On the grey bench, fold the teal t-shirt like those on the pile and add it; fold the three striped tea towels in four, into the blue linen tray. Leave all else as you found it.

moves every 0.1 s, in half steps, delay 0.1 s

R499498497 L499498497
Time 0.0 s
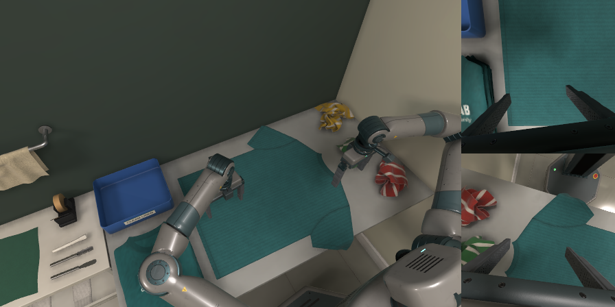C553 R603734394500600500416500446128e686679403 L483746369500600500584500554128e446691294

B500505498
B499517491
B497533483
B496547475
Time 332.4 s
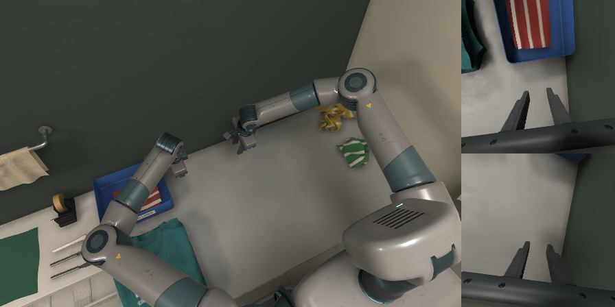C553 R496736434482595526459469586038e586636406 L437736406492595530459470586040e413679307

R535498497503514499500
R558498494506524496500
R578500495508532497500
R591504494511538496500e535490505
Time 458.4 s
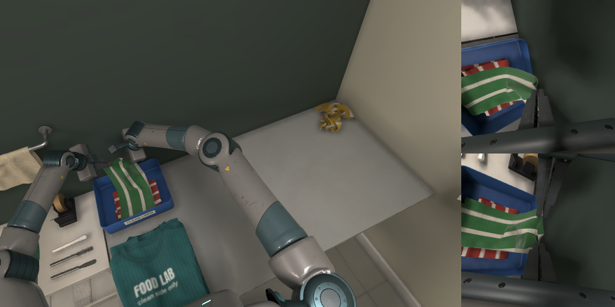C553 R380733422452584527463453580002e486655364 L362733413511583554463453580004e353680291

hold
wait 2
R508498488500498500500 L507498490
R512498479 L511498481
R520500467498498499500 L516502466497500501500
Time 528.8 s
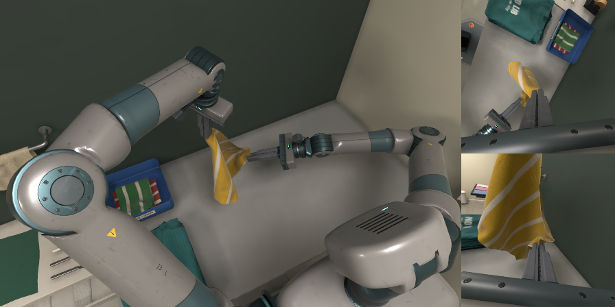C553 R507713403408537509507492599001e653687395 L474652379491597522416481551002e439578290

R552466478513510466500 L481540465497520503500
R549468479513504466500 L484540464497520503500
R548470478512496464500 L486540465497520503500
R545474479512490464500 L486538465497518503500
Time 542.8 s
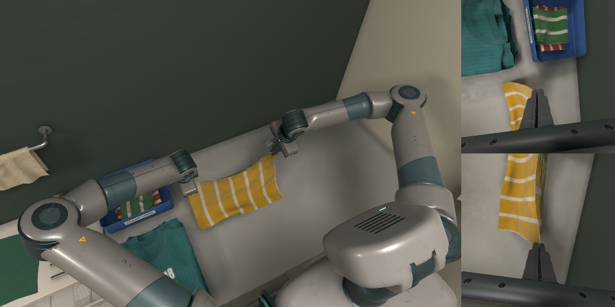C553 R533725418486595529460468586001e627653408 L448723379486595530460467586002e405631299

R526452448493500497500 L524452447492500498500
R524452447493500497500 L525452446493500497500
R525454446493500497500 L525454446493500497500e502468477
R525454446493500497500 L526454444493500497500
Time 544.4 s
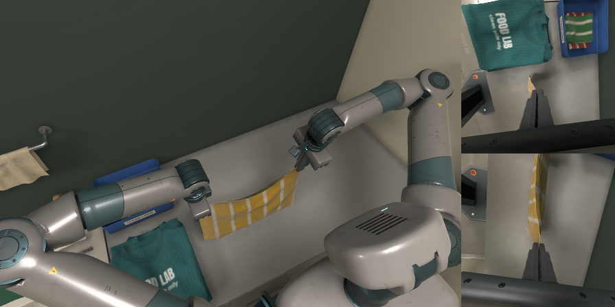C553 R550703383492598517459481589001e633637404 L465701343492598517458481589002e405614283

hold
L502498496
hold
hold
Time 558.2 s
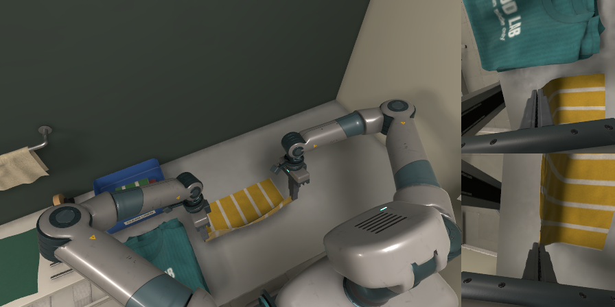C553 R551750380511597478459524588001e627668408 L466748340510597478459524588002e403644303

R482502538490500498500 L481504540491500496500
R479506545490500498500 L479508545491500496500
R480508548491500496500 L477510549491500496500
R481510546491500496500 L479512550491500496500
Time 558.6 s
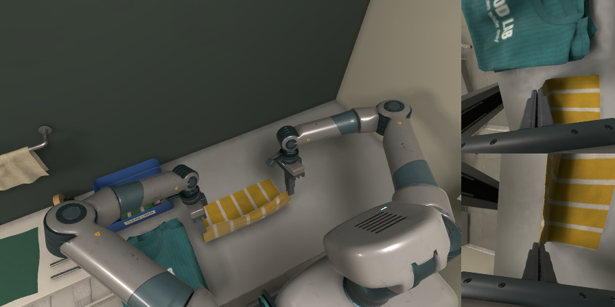C553 R548750387512596473459530586001e624669408 L463749347513595473460530587002e404646306

R480510544491500496500 L477512549491500496500
R480514544491500496500 L478516547491500496500e524522540
R480518544491500496500 L479520545491500496500
R481524542493500497500 L479526545493500497500
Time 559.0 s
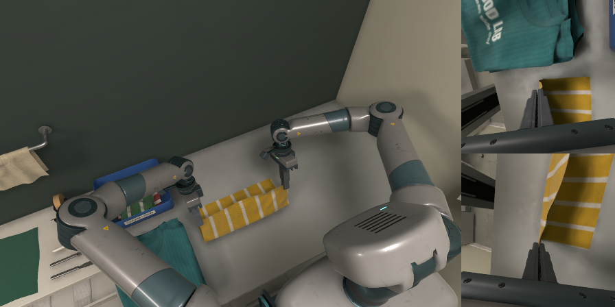C553 R545752394515594468460535585001e619671409 L459751355515594468461535585002e407650311

R481526542493500497500 L480528544493500497500
R482530538493500497500 L481530542493500497500
R482532538493500497500 L482534538493500497500
R483534536495500497500 L482536538493500497500
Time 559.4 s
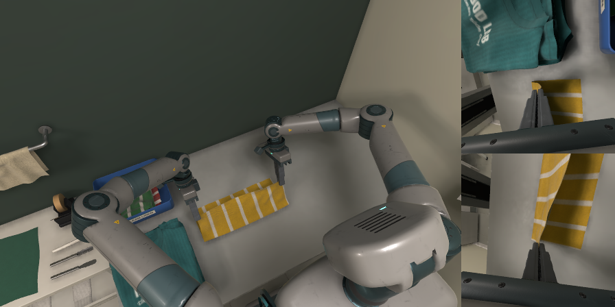C553 R542757401516592463461540583001e613674409 L456756362517591463462540583002e411655317

R483536536495500497500 L483540536495500497500
R484538534 L483540536496500498500
R485540533497500497500 L484542534496500498500
R486542531497500497500 L485544533
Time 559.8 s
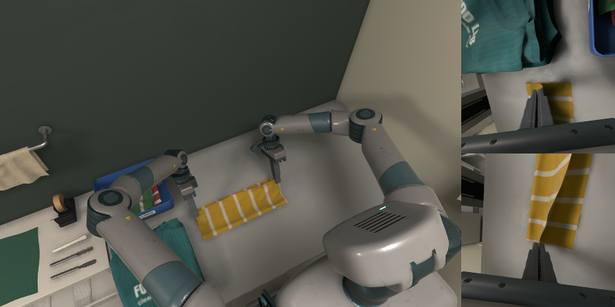C553 R539763407518590460462544581001e606678409 L453763369519590460462544582002e415661323

R486542531 L486546531498500499500
R486544531498500499500 L486548531
R487544529 L487546529
R488538525 L489540524499500502500
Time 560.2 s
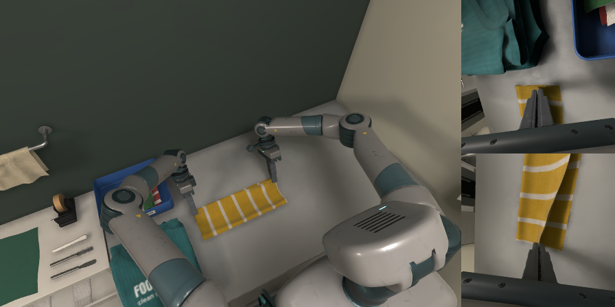C553 R536770412519589459462546581001e599683408 L450770374520589459463545581002e420669327

R492532518 L492532518
hold
R498508504 L498508504
hold
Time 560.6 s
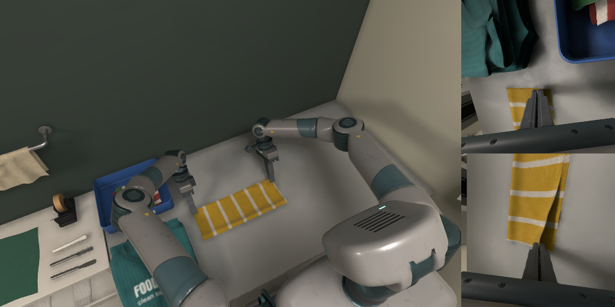C553 R535775416519589459462545581001e594686407 L449776377519589459462546581002e424674331

hold
hold
R498498504 L498498504
R496498509 L496498509
R493498515 L494498513
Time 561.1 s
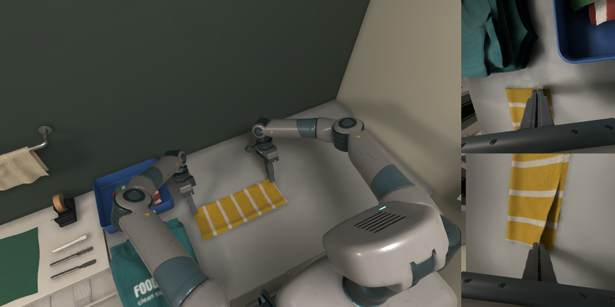C553 R535776416519589459462545581001e594686407 L449776378519589459462545581002e424674331

R493498515500500500518 L492498512501500498518
R495498511
L497496503
hold
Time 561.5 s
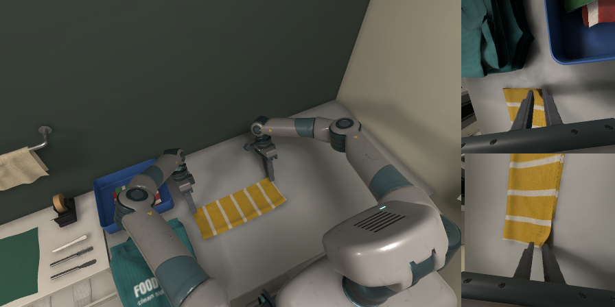C553 R534776419519589459462545581019e591687406 L447776380520589459462546581020e425675332

R501498498500500500510 L502496501500500500510
R502498501 L501496503
R497496505 L497496505
R495492511 L495492511
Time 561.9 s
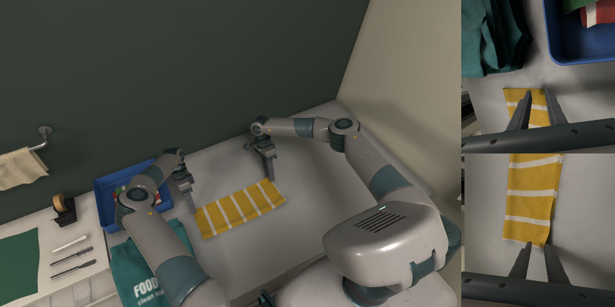C553 R533776419519589459462545581029e591687406 L447776380520589459463546581030e426676332

R492486516500500500503 L492486516502500501503
R492474516504500502500 L493474519504500502500
R492462518509500504503e495472506 L493462519509500504503
R491444520516498508500e516454512 L494444523515500509500
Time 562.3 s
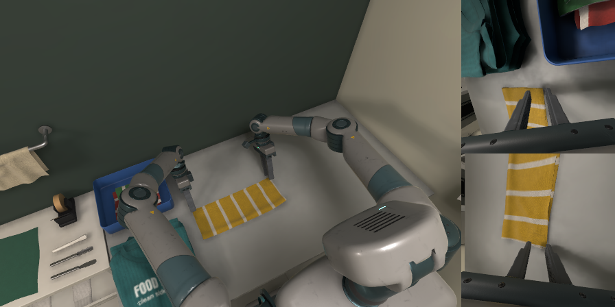C553 R532774421519589459462545581032e589686406 L446774383520589459462545581033e427675333

R489434524522498510500 L495434524521498512500e477436487
R493446519 L498446519518498508500e484450492
hold
R499488502504500502500 L501488503
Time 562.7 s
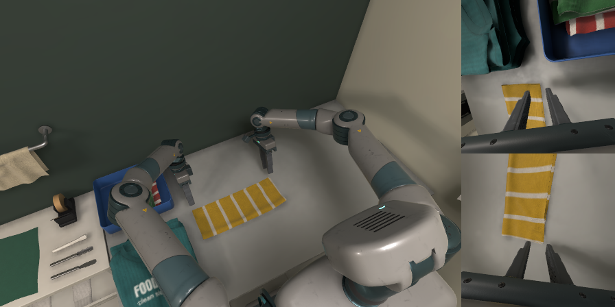C553 R530765425515593468460536584035e593678408 L445765387515594468460535584036e423666331

hold
hold
hold
R498488504502490505500 L513490495505490503500
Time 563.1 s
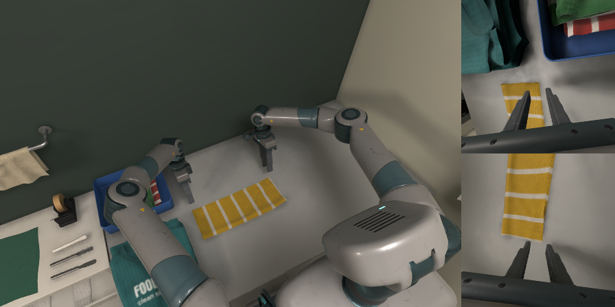C553 R530764426514594469459534585035e594677409 L445764388515594470460534585036e423664331

R494480508506480511503 L526482492511478505503
R488474512508472517500 L546476486516468508500
R484474510507468519500 L560474479519466507500
R485476508507468519500 L577476472519466507500
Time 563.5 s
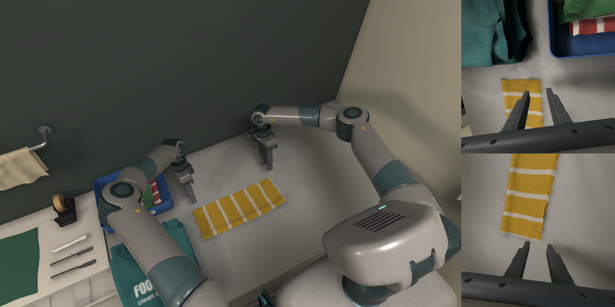C553 R529762427512595472451530582038e595676409 L448762387515596475451529582039e420661328

R483480508508468517500 L586478467517466506500
R484482506508470517500 L591482465515466505500
R483484503506470516503 L594484464515468505503e502456496
R483486503506472516500 L594486464515468505500
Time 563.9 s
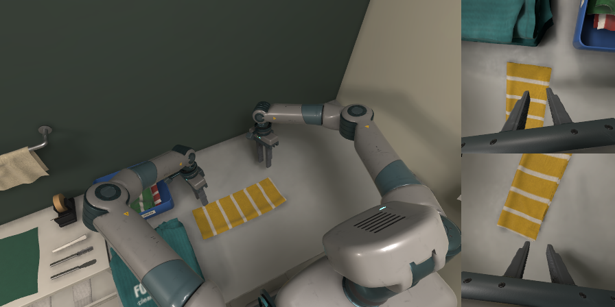C553 R526759429507597478435522573038e598674409 L461759382515598488435519574039e416653323

R484488501506472516500 L596486465515470505500
R486490502506472516500 L597488468515470505500
R487490500506472516500 L597490472515468505500
R487492500506470516500 L596492478515468505500
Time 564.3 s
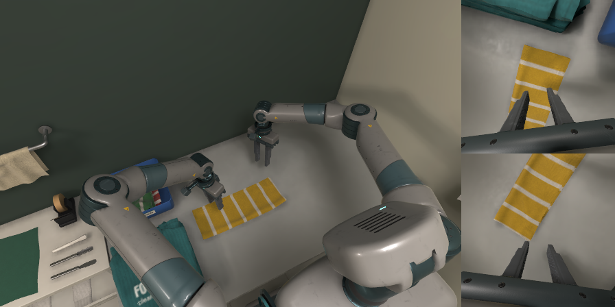C553 R524757429502598482422513562041e600673410 L476757377512599499423510563042e418646324

R487494499506468516503 L595494485515466505503
R490496498506466516500 L591496494515464505500
R495496497502466514500 L584496504515462505500e562496553
R500498496499464511500 L580498513514462504500e563504554
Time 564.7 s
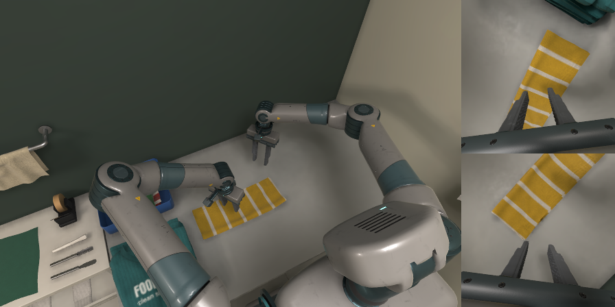C553 R521756430496599485412504547044e602673410 L491756375508599510413502549045e425642331

R503500493497464507500 L577500516512462503500e566508553
R505502489493462506500 L575502519510460502500
R506502487494462504500 L574504521508460502500
R507504485492460503500 L574504521508460502500
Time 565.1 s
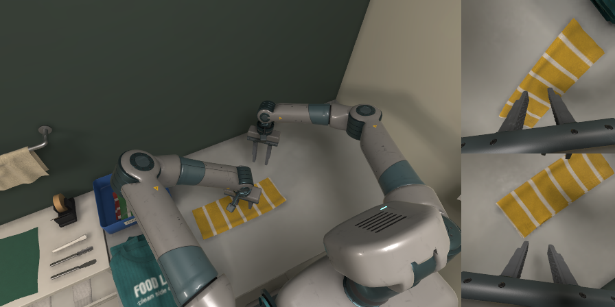C553 R522756429494598482404500529044e603675409 L503757377503598518404498529045e436642339

R510506483494460504500 L573506523507460503500e578524550
R514508480492460503500 L573508523507462503500e586524548
R516510479492460503500 L575510524507462503500
R519512478492460503500 L577512525507462503500
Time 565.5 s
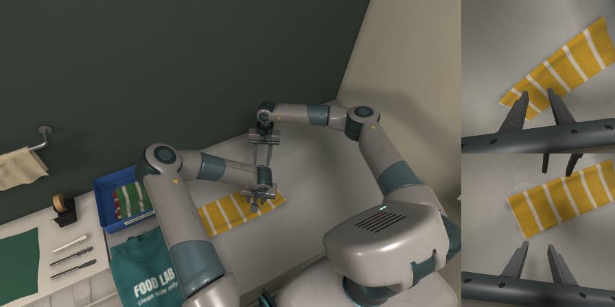C553 R523758427497597477400498507044e603676409 L515758381497598521400495507045e449646347

R518514475494460504500 L576514526510460502500
R521516474494460504500 L574516526510460502500
R522516473495462502500 L575516528510460502500e598534532
R524518472493462501500 L575518528507462503500
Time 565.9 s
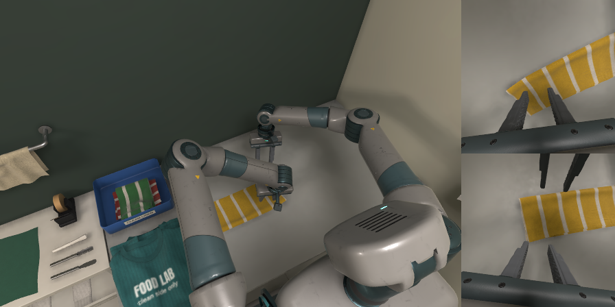C553 R526760423500596473401496485044e603678409 L527760386490597524401494485045e463651354

R524520472492462503500 L574520530507462503500
R523518475494466504500 L563518525507468503500
R519516478495474502500 L550516521506474501500e559546512
R511508485497484501500 L530508512e532536506
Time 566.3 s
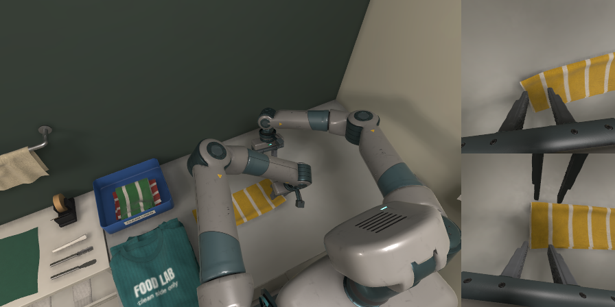C553 R530763420505595470407493464044e604680409 L539764391483595525407493464045e479657358

R504504491 L514504504503492499500e514526504
Le504512500
hold
L501498498
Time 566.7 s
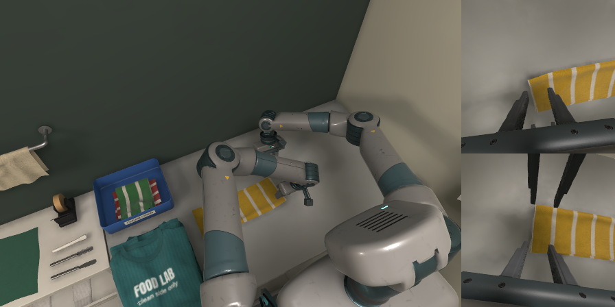C553 R532765418507595469410493458044e604681408 L543765393481595525410493458045e483661359

hold
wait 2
R497496497
hold
hold
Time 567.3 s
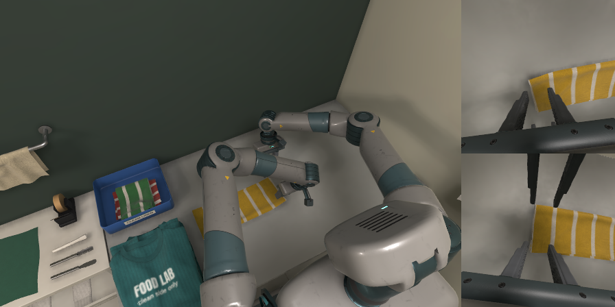C553 R532765418507595469410493458044e604681408 L543765393481595525410493458045e483661359

R499496497
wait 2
R499506497 L499506497
R502514496 L498514499
R502528496 L500526500
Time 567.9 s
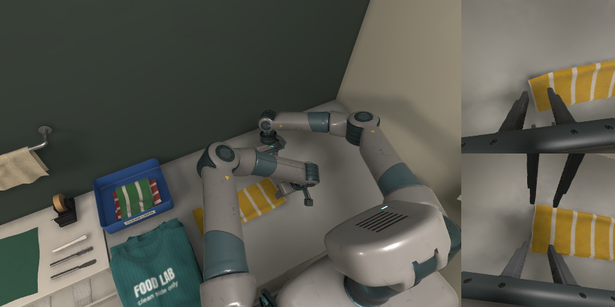C553 R531765418507595469410493458044e604681408 L543765393481595525410493458045e483661359

R503536497501498498500 L501536503e503550499
R504544495 L501542503e497568497
R504544495 L501544503e494568495
R503538495 L499538502
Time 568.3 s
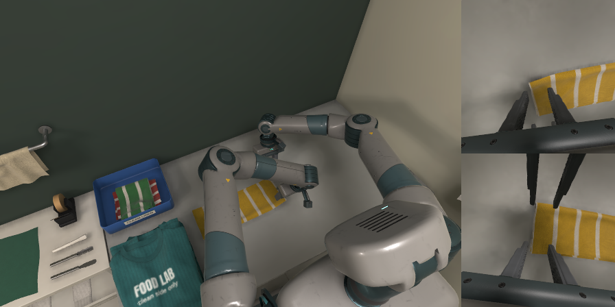C553 R532770418507595469410493457044e603684408 L544770393481595525410493458045e483667359

R502530496 L499528502
L500518500
hold
hold
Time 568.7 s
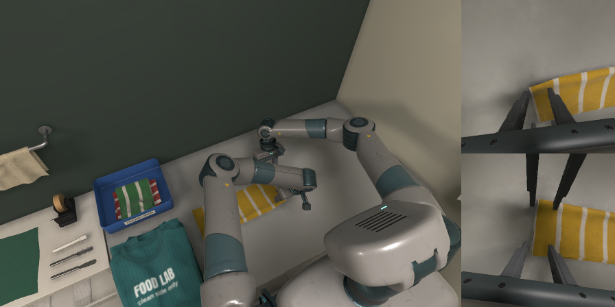C553 R532776418508595469410493457044e603687407 L544776394481595525410493458045e483673358

L499498497
hold
R499498497
hold
hold
L497498497
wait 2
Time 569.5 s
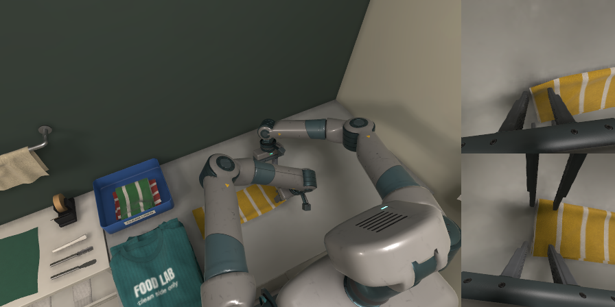C553 R532776418507595469410493457044e603687407 L544776394481595525410493458045e483674358

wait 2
R500502496 L499500497
R501508494 L498506499
R502514492 L497510501
R500516491 L497514503
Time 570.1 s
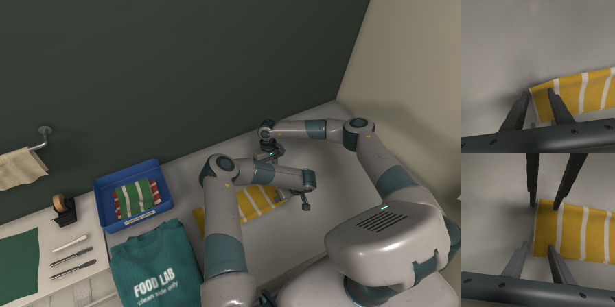C553 R532777418507595469410493457044e603688407 L543777394481595525410493458045e483674358

R500514491 L497512501
R499510493 L497510501
R501508494 L498506499
R501506494 L498504499
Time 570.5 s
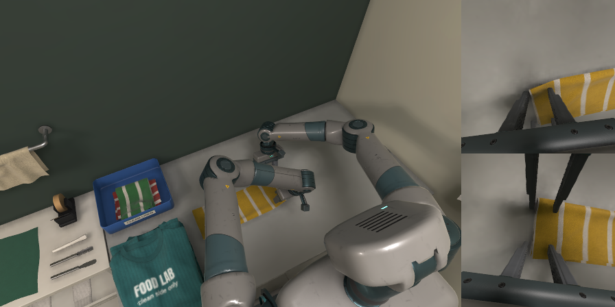C553 R533780417507595469410493457044e603689407 L543779395481595525410493458045e483675358

R501506494 L496504498
R501508494 L496504498
R501506494 L496504500
hold
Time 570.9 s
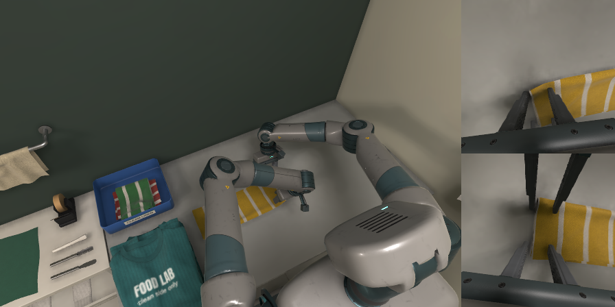C553 R533780417508595470410494457045e603689407 L543780395481595525410493458045e483676358

R501504494498500499494 L496504500499500502494
R499504493 L494504499
R495504491497500501490 L493504497501500503492
R493504492 L491502496
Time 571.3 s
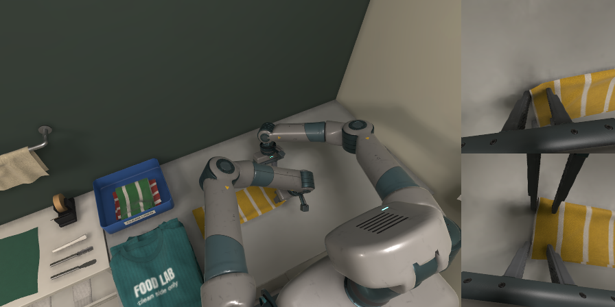C553 R533780417508595470410494457039e602689407 L543780395482595525409494458039e483676358

R491504491499500502492 L489502495501500503497
R489504490 L487502494499500502500
R491502491500500500496 L485502493499500502492
R491502491 L485504493
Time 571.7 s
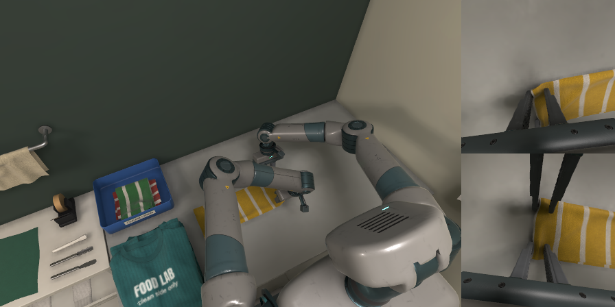C553 R532780416508595470410494457026e602689406 L543780395481595526409494458029e482676358

R493504492500500500495 L487502494499500502497
R494504493 L489502495
R494504493500500500495 L489502495499500502493
R494504493 L489502495
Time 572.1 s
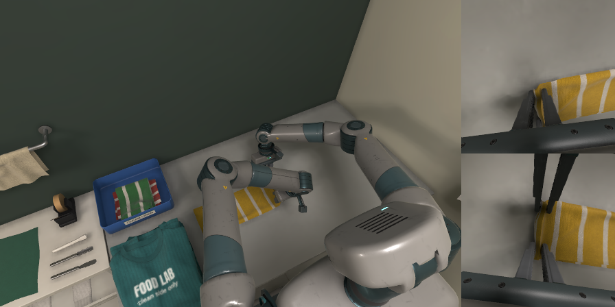C553 R530780415507595470410493457016e601690406 L541780394481595525409493458018e481676358

R494504493500500500494 L492504494500500500495
R494504493500500500494 L492504494500500500495
R494504493 L492504494
R494504493 L490504493
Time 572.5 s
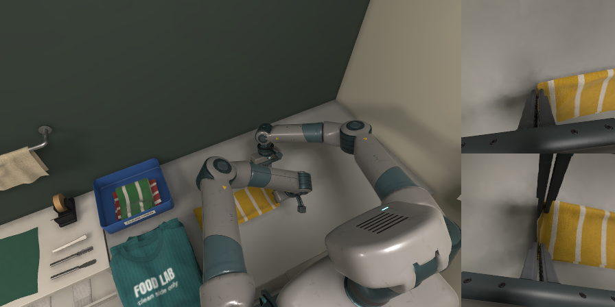C553 R530780415507595470410493457006e600690406 L540780394481595525409493458005e480676358

R494504495
R495504496498500499490 L494502495500500500490
hold
hold
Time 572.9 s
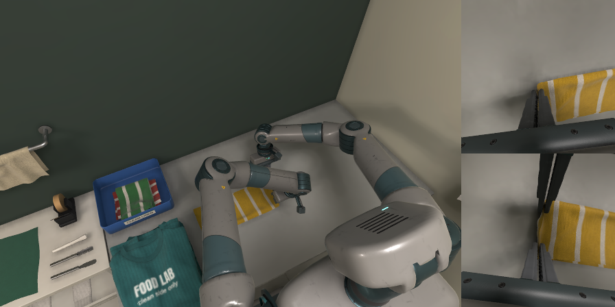C553 R529780414507595469410493457004e600690406 L539780393481595526409493458004e480676358

hold
R498496495501500498500 L495494496
R498486495503502497500 L495484496499500497500
R496468494 L494468495500500496500
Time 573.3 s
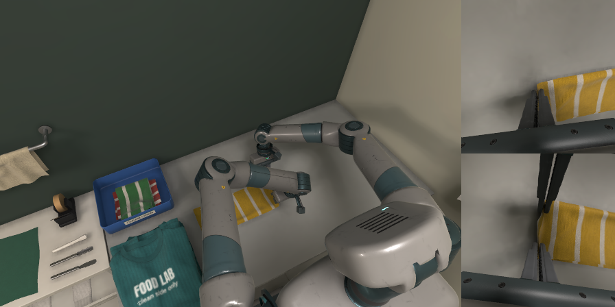C553 R529780414507595469410493457004e599690406 L539780393480595526409493458004e480675358

R494452495504502495500 L492452494
R492442494 L490444493503500495500
R488440492503500495500 L488440492503500495500
R486442491 L485442491
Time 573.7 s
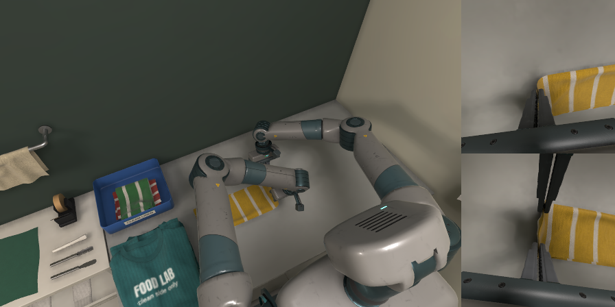C553 R528773414509595471409495458004e600686407 L537773393483595526409495458004e476671357

R485442491500500496500 L483442490502498496500
R483444490500500496500 L481444489e469456495
R480444486502500496500 L479446488502500496500
R475444486502500496500 L477446487
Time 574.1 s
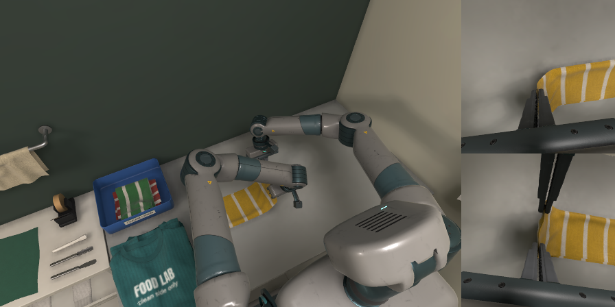C553 R525764413511595471409498458004e598682408 L535764392485595527410497457004e470665357

R474446486502500496500 L474446486
R472448485 L472448485501500498500
R472452485502500496500 L472452485
R474458486 L475458486501500498500
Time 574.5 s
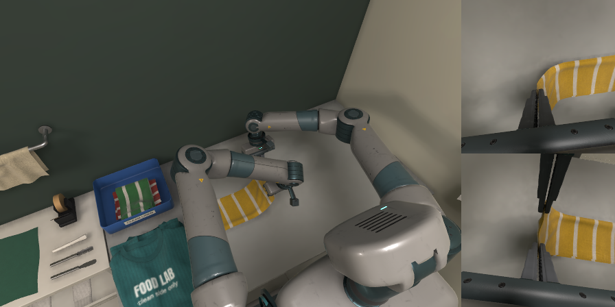C553 R521756411512595472409499458004e594677409 L531756390486595527409499458004e465658355

R480468486 L479466488501500498500
R486478491
hold
L497496497
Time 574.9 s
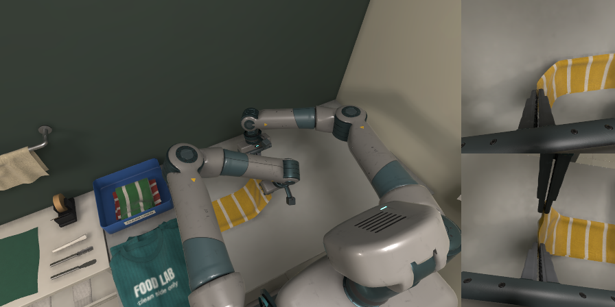C553 R518751409513595472409500458004e591674409 L528751388487595528409500458004e460654353

hold
hold
R494486493 L494486495
R487474490 L486474491501500498500
R476454485 L475454486
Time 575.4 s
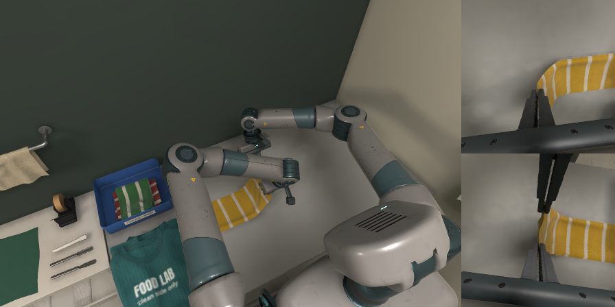C553 R518751409513595472409500458004e591674409 L527750388487595528409500458004e460654353

R466440482 L467442480e461456480
R459430479 L460432477
R457426478 L458428476
R456428475 L456428475
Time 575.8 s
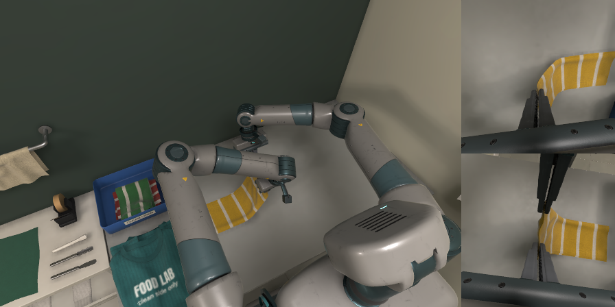C553 R513742407513595472409500458004e587670408 L523742386487595528409500458004e454648350

R455426477 L455428477
R455428477 L454430476
R454428476 L454430476
R453432474 L452432475e451452458
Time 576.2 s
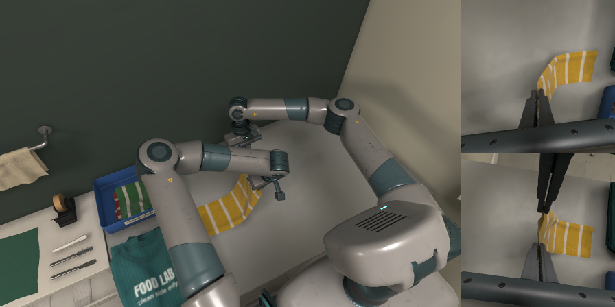C553 R506731404513595472409500458004e581664408 L516731383487595528409501458004e446639345

R451432473 L452434475e450452455
R448434474 L452434475
R448436474 L450436475
R446436473 L448436474
